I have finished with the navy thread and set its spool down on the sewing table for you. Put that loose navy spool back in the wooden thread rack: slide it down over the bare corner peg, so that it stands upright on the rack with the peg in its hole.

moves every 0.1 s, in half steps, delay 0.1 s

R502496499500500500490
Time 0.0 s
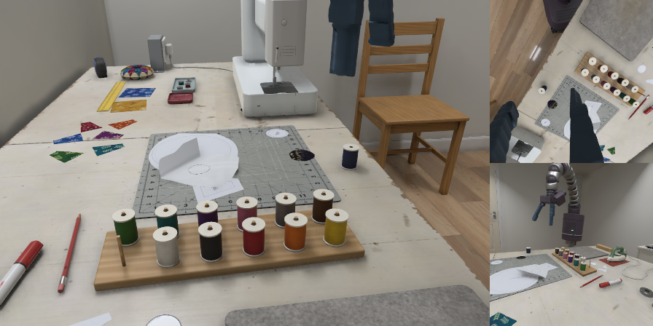C527 R536536389499600500435500424116e571422355

R505502506504502503500
R513516514508502507482
R524532526511504513500
R535548541513506514489
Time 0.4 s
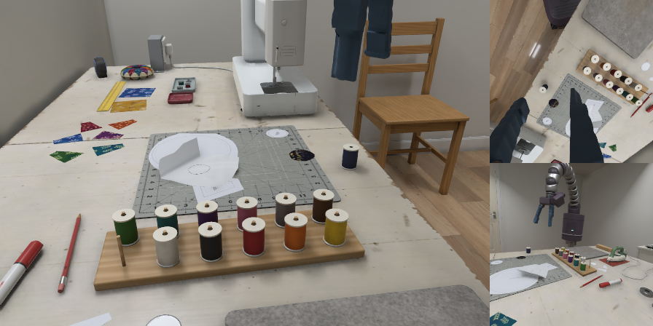C527 R537538392496600504435500424096e572422355

R541560553514506515500
R546566553515504517489
R546568558518506518500
R541570553517506516489
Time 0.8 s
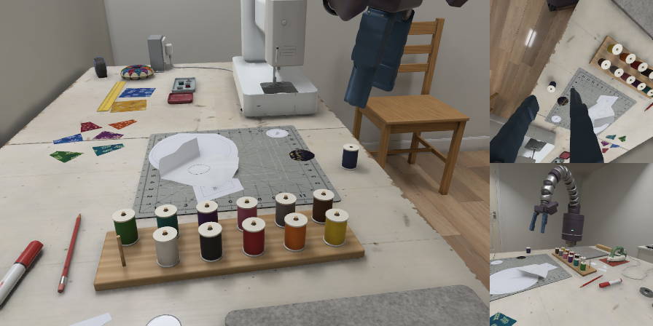C527 R547553403485598514432500427076e581428362

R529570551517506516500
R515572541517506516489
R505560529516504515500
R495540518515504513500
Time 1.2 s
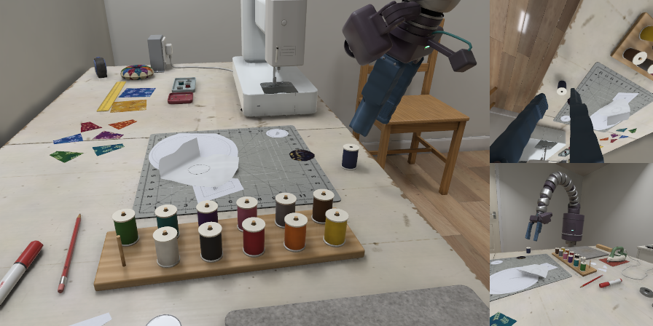C527 R552570415474593526428499430055e591445371

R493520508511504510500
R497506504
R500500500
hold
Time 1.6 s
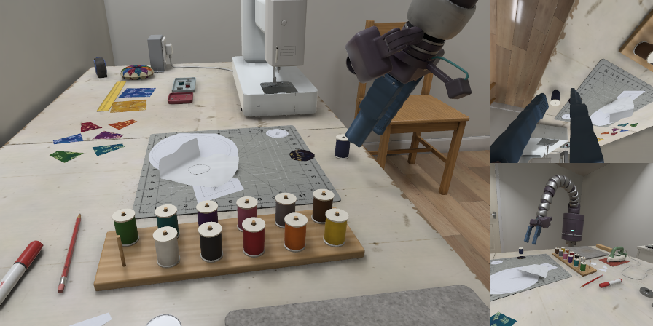C527 R551573416470590531427500431055e593449371

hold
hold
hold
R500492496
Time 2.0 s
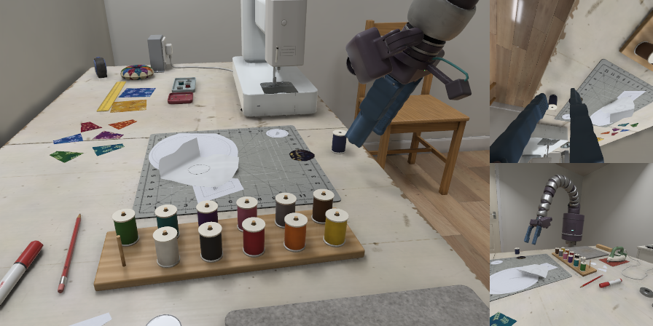C527 R551573416471590531427500431055e593449371

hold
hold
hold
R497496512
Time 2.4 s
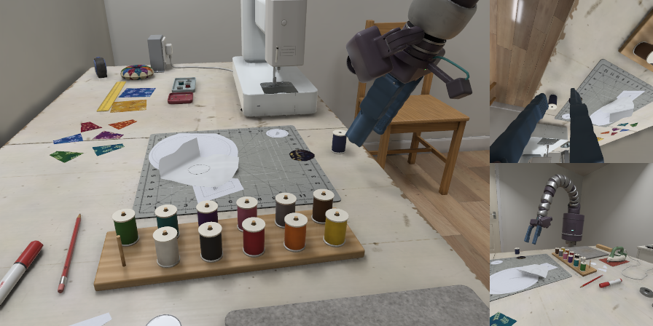C527 R551573416471590531427500431055e593449371

R497494530
R498494546
R498496561502502499496
R497500568
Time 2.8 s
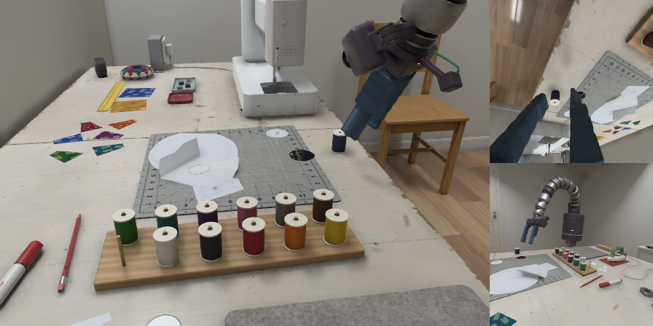C527 R551572426471591530427499432051e593453372

R497506563502500499497
R492522548
R484536532504500500496
R485544520
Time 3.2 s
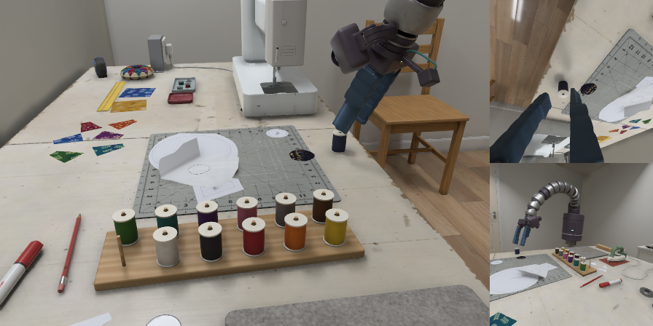C527 R550577436471591529427499431045e589460375

R488540517504502500497
R493532512
R495522509504500503500
R497512504
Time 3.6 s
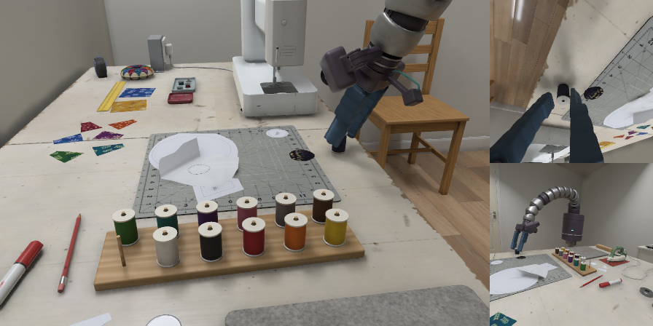C527 R547586441472591531427500432041e585474376

hold
hold
R501496497500500500480
R501496497
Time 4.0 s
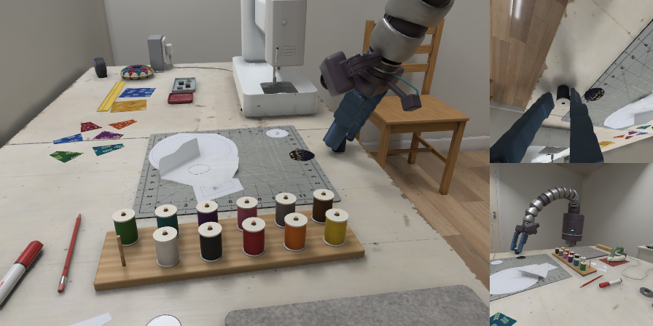C527 R547586441471591531427500431038e586474376

hold
hold
hold
hold
R501478497500500500504
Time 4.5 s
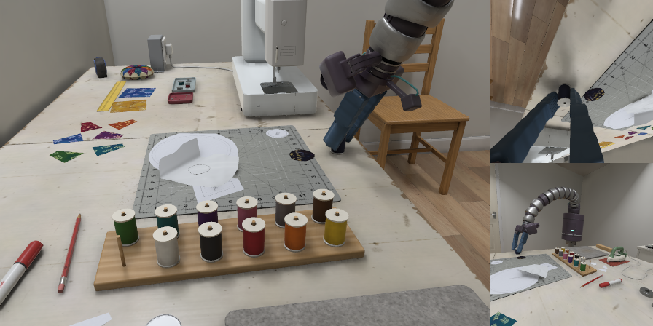C527 R547586441471591531427500431028e586474376

R501456497
R499436498
R499426498
R492418493
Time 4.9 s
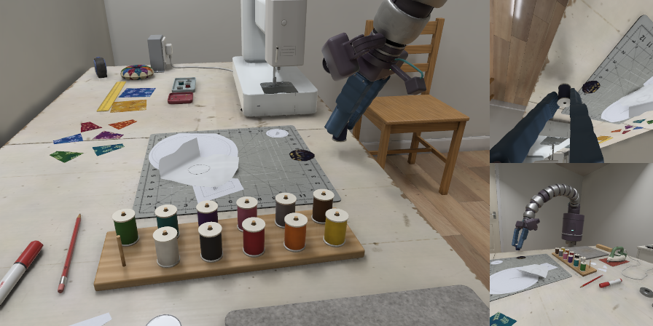C527 R547577440471590531427500431028e587466376

R482426482499498498500
R460446459
R443470441499496498500
R431484431499496498500e451488453
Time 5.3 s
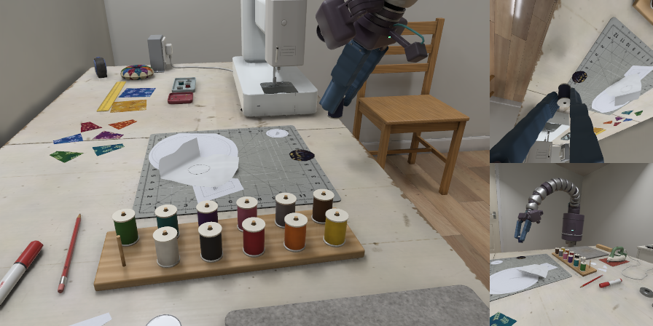C527 R541564434470590531428500431028e586453372

R429492426499496498500
R430498425500496500500
R430498423500496500500
R431498422500496500500
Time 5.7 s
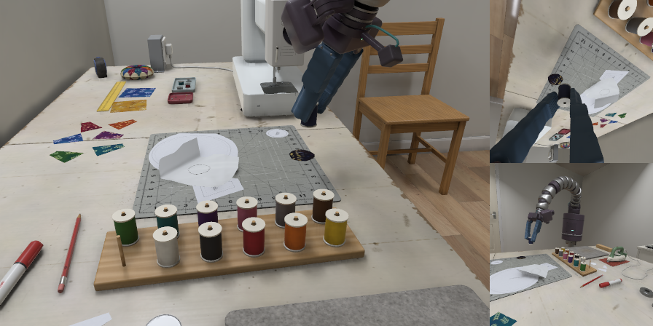C527 R522563417470591530430500428028e573450359

R430496425500494500500
R431496426498494501500e450506451
R431496426498496501500e450508446
R432496428501496502500e451510444
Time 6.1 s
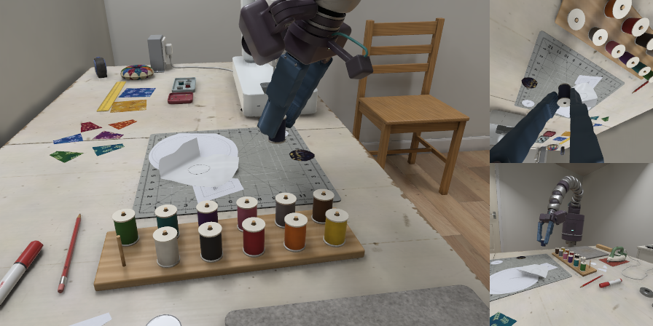C527 R508563402469591528433500426028e564450350

R431498426
R431496426503496501500
R431496426502494499500
R430494427501494502500
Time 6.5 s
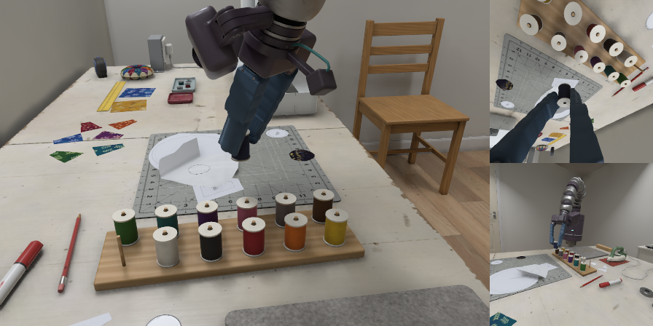C527 R493563386468591528435501424028e554451337

R426494425
R430496425501496502500
R432498424500496500500
R433496430501496502500e460530439
